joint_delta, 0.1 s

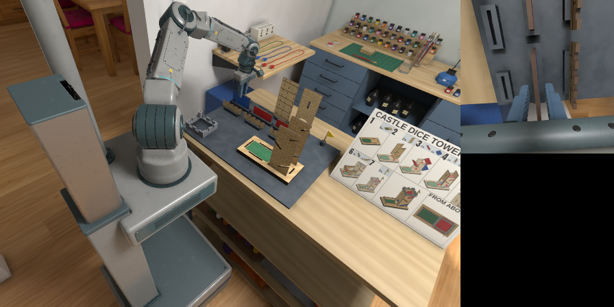R joints -51 65 -54 79 55 64 73, 627 224 90, -1 0 -100, -100 -9 0, 22. Torso joints 560. Base. Camera -187 -489 754, 52 48 -71, 73 -67 9

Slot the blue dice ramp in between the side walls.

R504508507500505491498500 B500500500
